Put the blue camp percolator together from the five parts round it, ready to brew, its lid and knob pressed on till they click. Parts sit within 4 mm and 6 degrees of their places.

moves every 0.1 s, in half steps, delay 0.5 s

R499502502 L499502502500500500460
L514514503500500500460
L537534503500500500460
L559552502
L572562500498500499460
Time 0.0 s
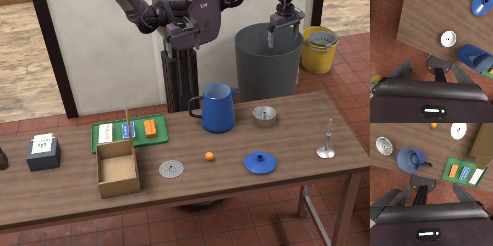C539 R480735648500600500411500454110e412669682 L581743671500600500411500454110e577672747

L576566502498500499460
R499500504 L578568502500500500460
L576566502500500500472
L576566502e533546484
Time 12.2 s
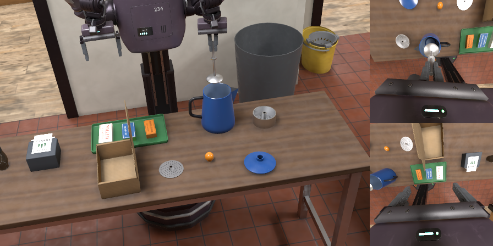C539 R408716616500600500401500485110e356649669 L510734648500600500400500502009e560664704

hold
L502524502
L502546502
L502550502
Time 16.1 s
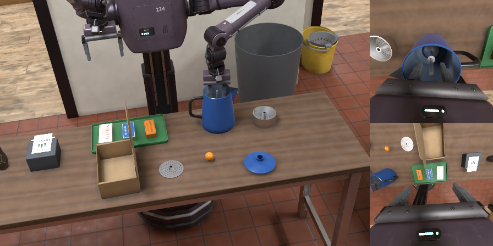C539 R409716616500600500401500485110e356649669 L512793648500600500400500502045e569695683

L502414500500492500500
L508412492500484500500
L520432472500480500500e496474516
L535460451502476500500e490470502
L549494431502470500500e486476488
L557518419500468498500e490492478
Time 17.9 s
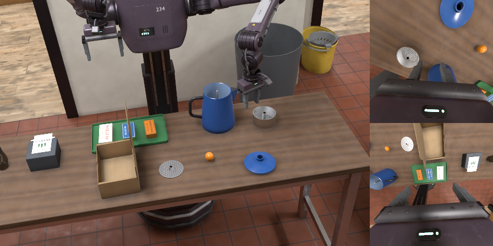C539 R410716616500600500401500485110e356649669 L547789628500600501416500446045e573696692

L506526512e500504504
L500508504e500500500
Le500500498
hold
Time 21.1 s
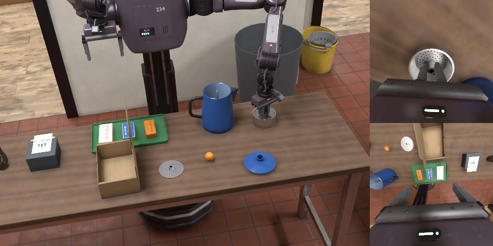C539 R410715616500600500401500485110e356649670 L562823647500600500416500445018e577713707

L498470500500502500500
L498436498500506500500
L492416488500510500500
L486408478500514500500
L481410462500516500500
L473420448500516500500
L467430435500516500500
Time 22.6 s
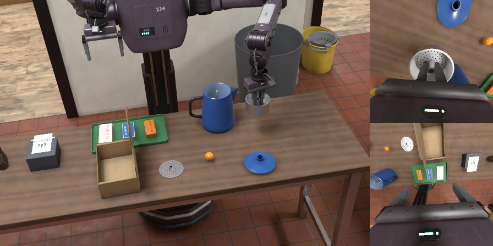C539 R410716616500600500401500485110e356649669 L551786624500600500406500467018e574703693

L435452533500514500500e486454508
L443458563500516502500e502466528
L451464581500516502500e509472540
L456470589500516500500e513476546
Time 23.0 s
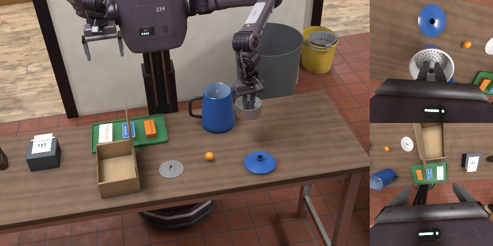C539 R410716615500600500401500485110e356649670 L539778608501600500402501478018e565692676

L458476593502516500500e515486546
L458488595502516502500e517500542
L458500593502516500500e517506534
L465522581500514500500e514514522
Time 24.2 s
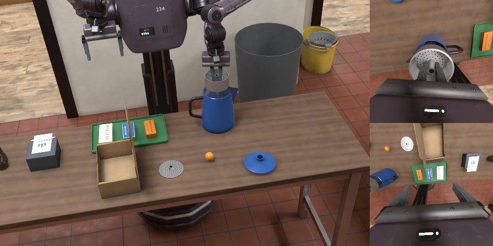C539 R409715616500600500401500485110e356649669 L511772648500600500401500510018e568684690

hold
L498520502
L500540502
L500554502
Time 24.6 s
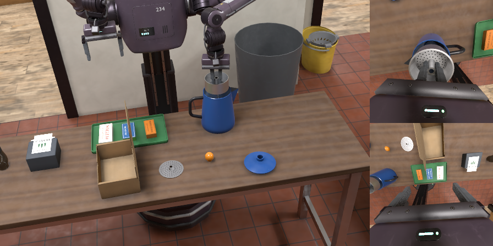C539 R409716616500600500401500485110e356649669 L511774648500600500401500511018e569685689

L500562502
L500568502e504536478
L500566502e504546480
L500552502e504540486
L498532502e506528494
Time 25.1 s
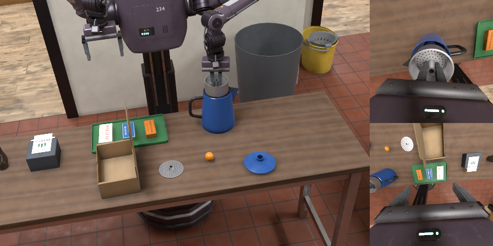C539 R409716616500600500401500485110e356649669 L511778648500600500401500511018e568686688

L498516504
hold
hold
hold
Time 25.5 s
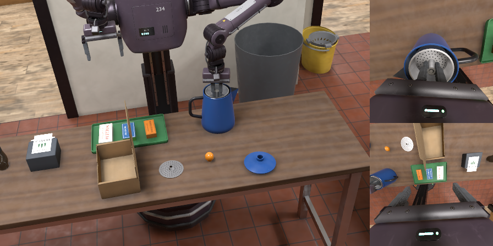C539 R409716616500600500401500485110e356649670 L512792648500600500401500511018e569694682

L500502502500500500527
hold
hold
hold
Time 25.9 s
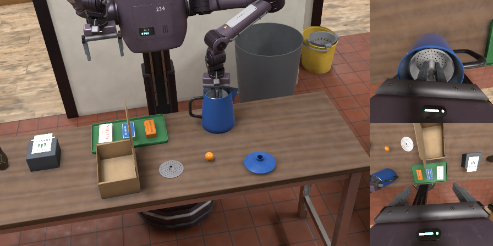C539 R409716616500600500401500485110e356649669 L511797648500600500401500511018e569698681

hold
hold
hold
hold
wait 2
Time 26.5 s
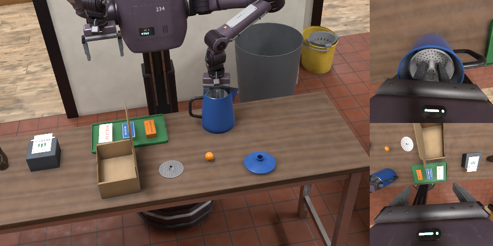C539 R409716616500600500401500485110e356649669 L511797648500600500401500511038e569698681

L500468500
L500434500
L498414502
L496408500e498460522
L486420484500498500500e484444504
L473440468500496500500e470442477
L459468445500494500500e455454445
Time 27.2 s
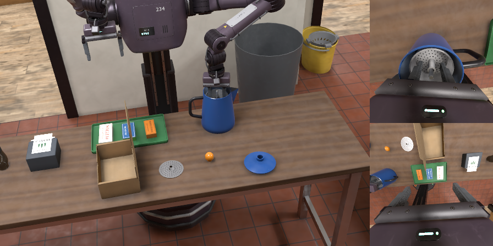C539 R409716616500600500401500485110e356649669 L512794648500600500401500511045e570697682

L447492427500494500500
L441512421500496500500
L439526421500496500500
L439532423500494500500
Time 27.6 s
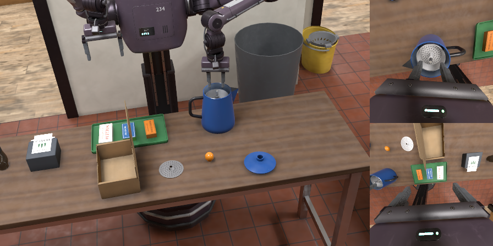C539 R410715616500600500401500485110e356649670 L510775647500600499401500511045e569688687

L441532423498494500500e431510429
L443532421498494502500e429510437
L443532421498494500500e431524441
L443532423498496500500
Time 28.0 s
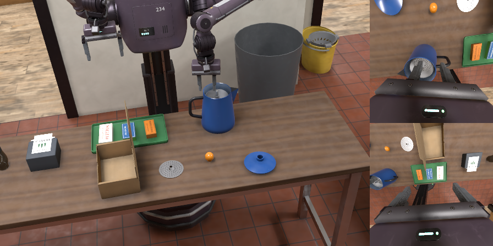C539 R409716616500600500401500485110e356649669 L500772632500600500400500507045e558681672

L443532423498496500500
L443532421498494500500
L445536423498494500500
L449548427498494500500
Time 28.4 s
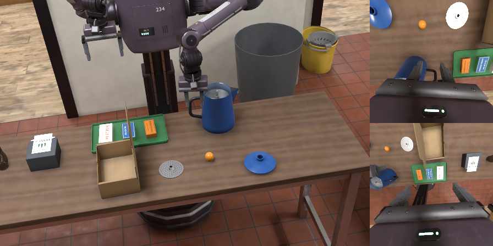C539 R409715616500600500401500485110e356649670 L487778614500600500400500502045e542683655

L455560435500494500500
L463572447498494500500
L475580460498496500500
L488572478498496500500e456568495
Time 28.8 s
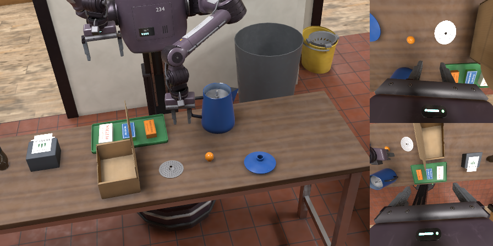C539 R409716616500600500401500485110e356649670 L474785597500600500400500498045e524690644

L498556492
L504530500
L504510502
hold
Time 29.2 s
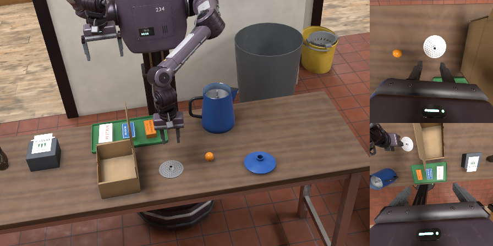C539 R409716616500600500401500485110e356649670 L463797582500600500400500494045e505702638

hold
hold
hold
L504500502
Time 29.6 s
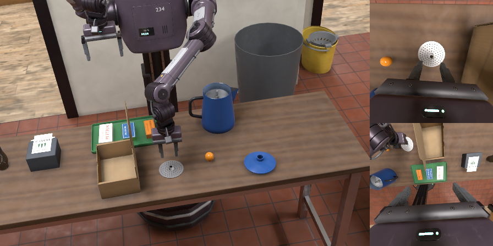C539 R409716616500600500401500485110e356649670 L461809579500600500400500492045e498712637

hold
hold
hold
L502524502
L500550502
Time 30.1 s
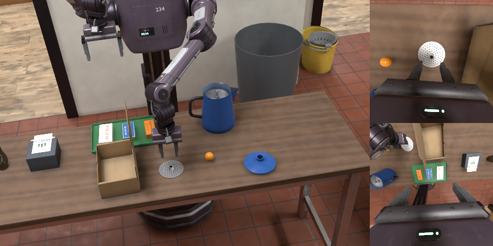C539 R409716616500600500401500485110e356649670 L461809579500600500400500492045e498712637

L498564502e474554506
L500564502
L502554504
L500538502
L500520502
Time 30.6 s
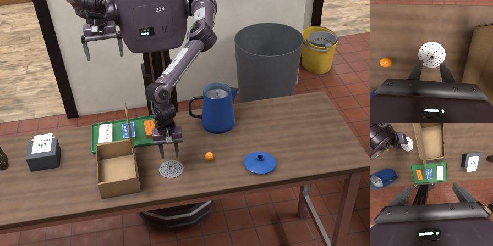C539 R409716616500600500401500485110e356649670 L462811579500600500400500492045e498713637

hold
hold
hold
L502500502500500502460
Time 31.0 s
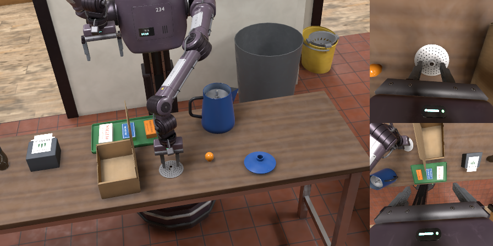C539 R409716616500600500401500485110e356649670 L461824579500600500400500492045e493724639

L502500502500500502460
L502500502500500500460
hold
hold
L500502502500500500465
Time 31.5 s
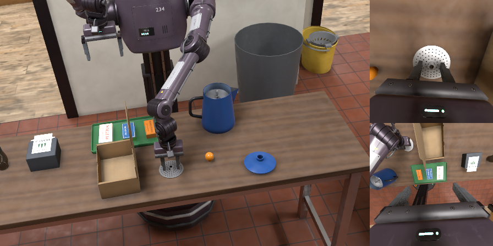C539 R409716616500600500401500485110e356649670 L461827579500600500400500492045e492726640

hold
hold
L502502504
hold
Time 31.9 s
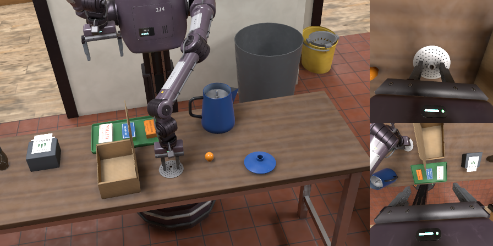C539 R409716616500600500401500485110e356649670 L461827579500600500400500492035e492726640

hold
hold
hold
L502468504
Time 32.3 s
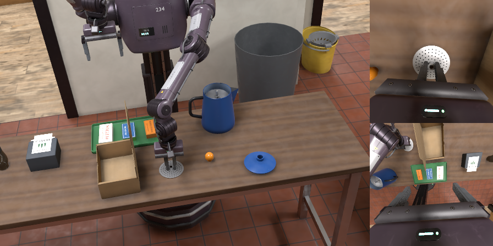C539 R409716616500600500401500485110e356649670 L461827579500600500400500492018e491726640

L506434508
L518414520500502500500
L525410536500504500500e584430495
L535410551500506500500e592430506
L543420561502506500500e592440514
L549428567502506502500e594448524
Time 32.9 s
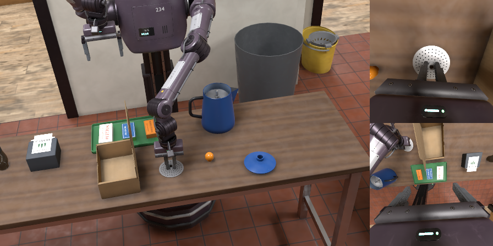C539 R409716616500600500401500485110e356649670 L461824579500600500400500492018e493724639

L551436571e589452532
L553440575502504500500e577444537
L553440577502506500500e571442543
L553442577502506500500e569444551
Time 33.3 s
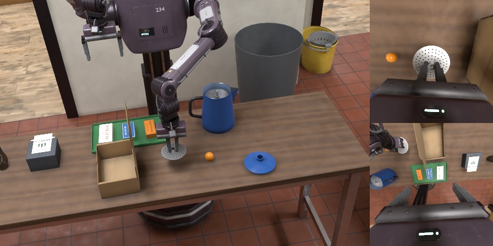C539 R409716616500600500401500485110e356649670 L466805586500600499400500495018e512709638

L553442577e563444557
L555442575502504498500e559450561
L555442575502506498500e555448569
L553442575502506500500e553452577
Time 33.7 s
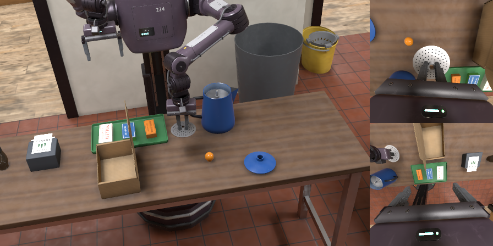C539 R409715616500600500401500485110e356649670 L477790600499600499400499499018e532697645

L553442577502504500500e549454585
L555448579502504500500e546466591
L555456579502504500500e544474595
L551482573502504500500e541496583
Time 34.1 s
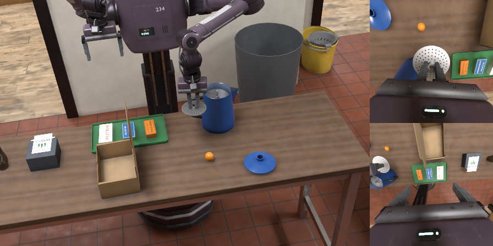C539 R409716616500600500401500485110e356649670 L489776616500600499400500503018e546685657

L545512563502504500500e539520563
L535550549502504498500
L523574532500504498500
L510574518500504500500
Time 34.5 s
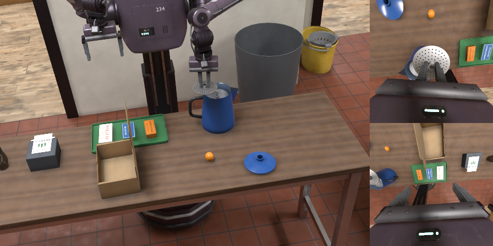C539 R409716616500600500401500485110e356649670 L500763633500600499400500507018e558676676

L502556508
L500532504
hold
hold
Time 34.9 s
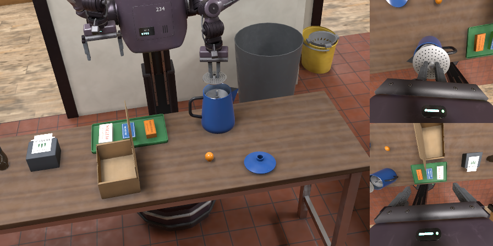C539 R409715616500600500401500485110e356649669 L510765646500600500400500510018e567679690

hold
hold
hold
hold
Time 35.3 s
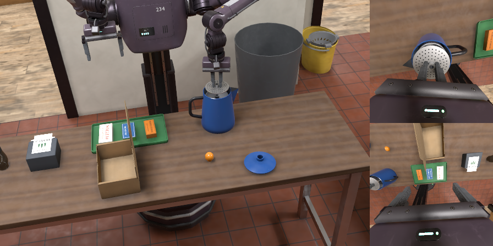C539 R409716616500600500401500485110e356649669 L512778648500600500401500512018e568685689

L498500500
hold
L498502502
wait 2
L500516502
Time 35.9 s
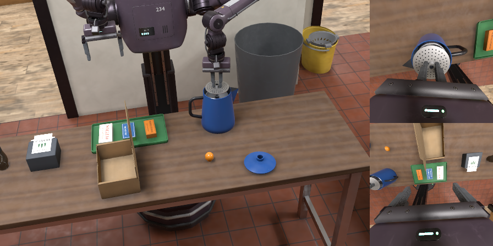C539 R409716616500600500401500485110e356649669 L512778648500600500401500511018e569685689

L500530502
L498534502
L498532502
L500530502
L500526502e500518490
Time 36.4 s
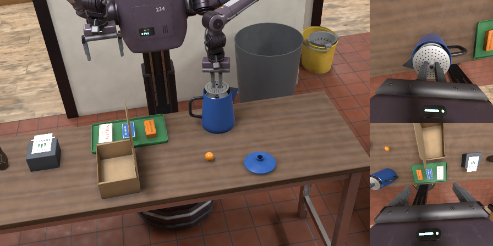C539 R409716616500600500401500485110e356649669 L511778648500600500401500511018e568685688

L500516504e500514494
Le502508500
hold
hold
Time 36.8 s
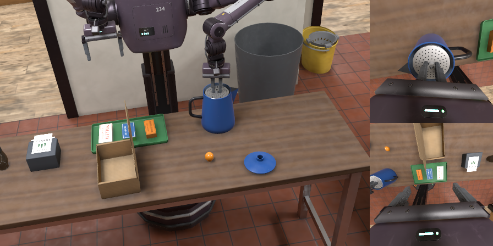C539 R409716616500600500401500485110e356649669 L511785648500600500401500511018e568687686

L498500502500500500537
hold
hold
L500502502
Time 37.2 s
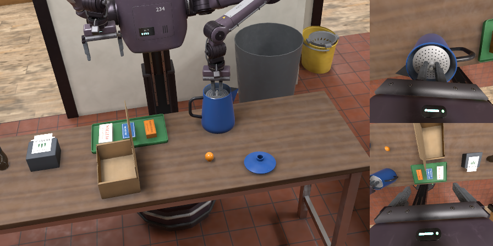C539 R409715616500600500401500485110e356649669 L512788648500600500401500511018e569690684

hold
hold
hold
hold
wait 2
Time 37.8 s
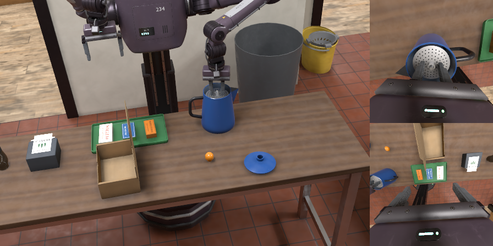C539 R409716616500600500401500485110e356649669 L512788648500600500401500511042e569690684

L500468502
L500434498
L506422486
L516430472e496472516
L531454447e492476502
L543482425e488486484
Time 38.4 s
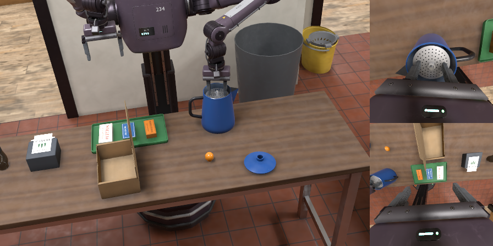C539 R409716616500600500401500485110e356649669 L512787648500600500401500511055e569690684

L550508413e485496468
L552524411e483500460
L552530411e479502454
L550530411e475502450
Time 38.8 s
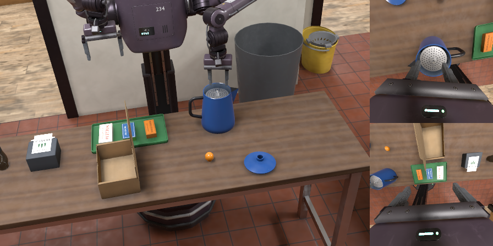C539 R409715616500600500401500485110e356649669 L514771643500600500401500511055e569685689

L550530411e471506445
L552532411e467508443
L552532411
L550534411
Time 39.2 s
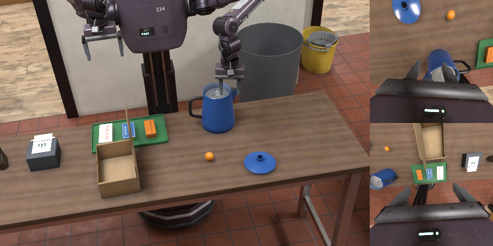C539 R409716616500600500401500485110e356649669 L525773624499600501401499511055e566684683

L547542415e459542435
L543554421e459564435
L535574437e459570443
L527586454e459574451
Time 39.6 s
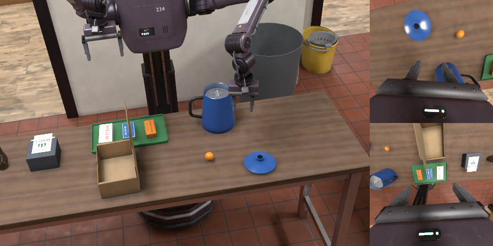C539 R409716616500600500401500485110e356649670 L537779604499600501401499511055e560685672

L514578474e469566467
L504560492e484550484
L500532500e494526494
L500512502e500506496
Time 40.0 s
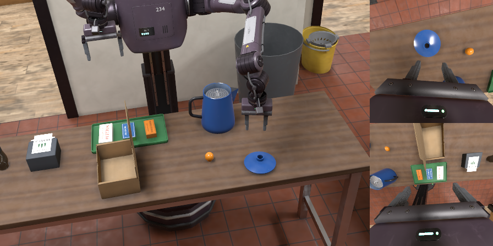C539 R409716616500600500401500485110e356649670 L547789585499600501401499511055e551694658

hold
hold
L500522504
L502546506
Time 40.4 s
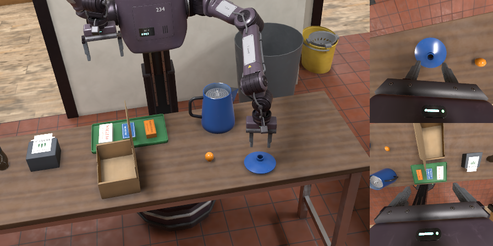C539 R409716616500600500401500485110e356649670 L550804580499600500401499511055e544707650

L502560504
L502560502e482544492
L498550504e486540494
L500534504
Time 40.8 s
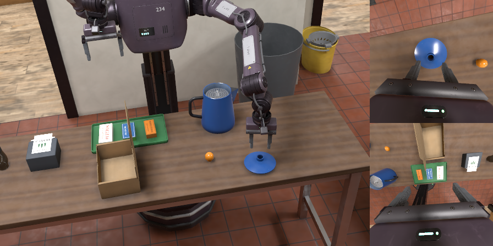C539 R409716616500600500401500485110e356649670 L550805580500600500401500511055e544708650

L500518502
hold
hold
hold
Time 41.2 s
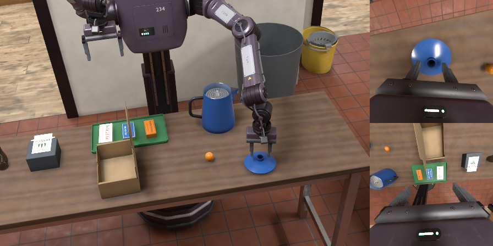C539 R409715616500600500401500485110e356649670 L550817581500600500401499511055e541716649

L500500502500500500460
L500500502500500500460
L498500504500500500460
hold
L500500502
L500500502500500500461
hold
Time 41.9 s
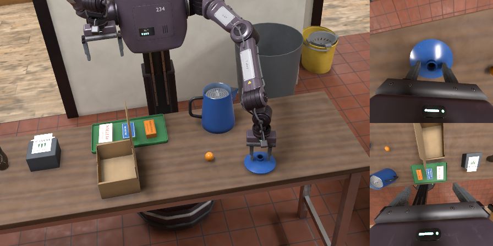C539 R409716616500600500401500485110e356649670 L550820581500600500401500511055e540719648

hold
hold
hold
hold
